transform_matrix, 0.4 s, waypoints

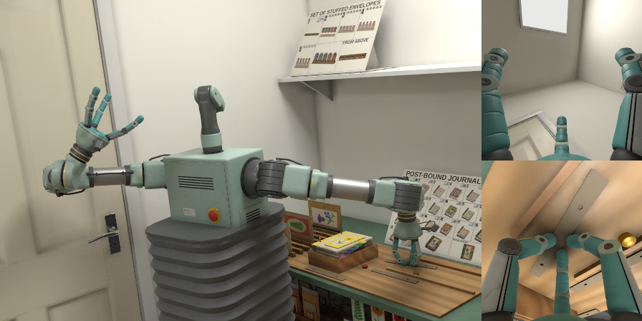R 486 -407 22, 1 1 -100, -100 -2 -1, 17, tips 0 -17 144, 13 9 144, -13 9 144. L -263 78 680, 53 -39 75, 43 -64 -64, 142, tips 0 82 147, 71 -41 147, -71 -41 147. Base. Camera -1237 -1199 756, 74 64 -17, 64 -76 -11
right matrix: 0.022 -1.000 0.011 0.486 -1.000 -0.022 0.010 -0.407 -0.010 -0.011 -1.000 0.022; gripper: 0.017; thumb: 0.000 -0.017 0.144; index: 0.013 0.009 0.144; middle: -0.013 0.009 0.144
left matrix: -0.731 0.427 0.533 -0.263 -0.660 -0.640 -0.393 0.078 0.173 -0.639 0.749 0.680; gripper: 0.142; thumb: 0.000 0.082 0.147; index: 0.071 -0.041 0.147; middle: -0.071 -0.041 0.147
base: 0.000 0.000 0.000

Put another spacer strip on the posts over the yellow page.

right matrix: 0.023 -1.000 0.010 0.487 -1.000 -0.022 0.011 -0.407 -0.011 -0.010 -1.000 0.025; gripper: 0.000; thumb: 0.000 -0.015 0.143; index: 0.010 0.005 0.142; middle: -0.010 0.005 0.142
left matrix: -0.729 0.424 0.537 -0.262 -0.660 -0.644 -0.387 0.078 0.181 -0.637 0.749 0.680
base: 0.000 0.000 0.001
